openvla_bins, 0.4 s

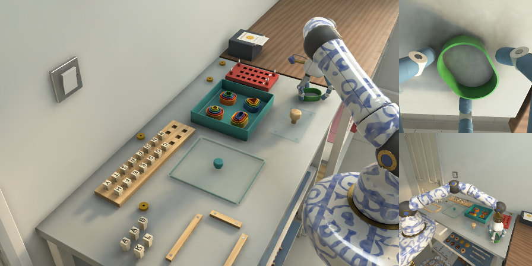R 408 -147 1513, -1 77 64, 82 -36 44, 77, tips 0 -47 147, 40 23 147, -40 23 146. Base. Camera 864, 2 -77 -64

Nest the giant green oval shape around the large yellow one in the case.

128 128 128 128 128 128 116 128 134 128 124 125 128 132 125 128 128 128 128
